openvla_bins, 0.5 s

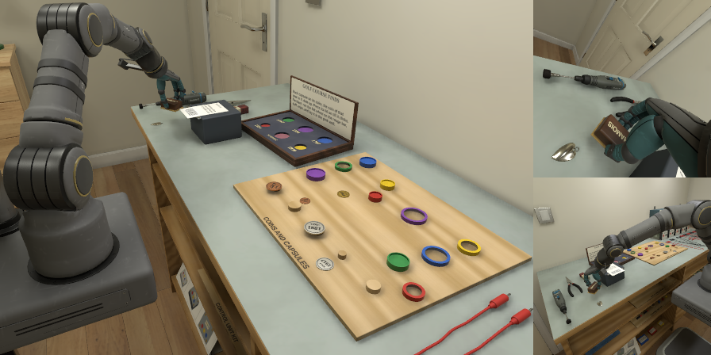R -279 -222 1174, 1 86 51, 53 -43 73, 29, tips 12 17 105, 17 58 105, 4 59 105. Base. Camera 456, 0 -87 -50

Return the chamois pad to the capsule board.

155 142 44 128 128 128 46 128 128 128 128 128 128 128 128 128 128 128 128
